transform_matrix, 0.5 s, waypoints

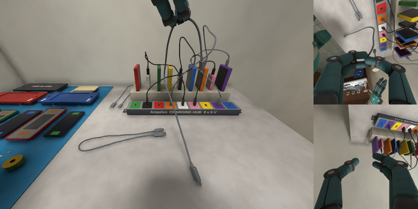R 469 -395 245, 74 19 -64, -25 97 0, 31, tips 0 -25 145, 12 24 146, -12 24 147. L 428 -42 277, 0 -35 -94, 93 -33 13, 0, tips 0 6 130, 12 -4 131, -12 -3 130. Base. Head 0 33. Camera 197 0 260, 84 0 -54, 0 -100 0
right matrix: -0.622 -0.251 0.741 0.469 -0.163 0.968 0.191 -0.395 -0.766 -0.002 -0.643 0.245; gripper: 0.031; thumb: 0.000 -0.025 0.145; index: 0.012 0.024 0.146; middle: -0.012 0.024 0.147
left matrix: 0.356 0.934 0.003 0.428 0.875 -0.332 -0.351 -0.042 -0.327 0.128 -0.936 0.277; gripper: 0.000; thumb: 0.000 0.006 0.130; index: 0.012 -0.004 0.131; middle: -0.012 -0.003 0.130
base: 0.000 0.000 0.000
head: -0.001 0.576

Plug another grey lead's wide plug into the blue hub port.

right matrix: -0.623 -0.251 0.741 0.469 -0.163 0.968 0.191 -0.395 -0.765 -0.002 -0.644 0.244; gripper: 0.032; index: 0.012 0.024 0.147; middle: -0.012 0.023 0.147
left matrix: 0.202 0.979 0.002 0.457 0.811 -0.166 -0.561 -0.148 -0.549 0.116 -0.828 0.362; thumb: 0.000 -0.001 0.124; index: 0.012 0.002 0.127; middle: -0.012 0.002 0.127
base: 0.000 0.001 0.000
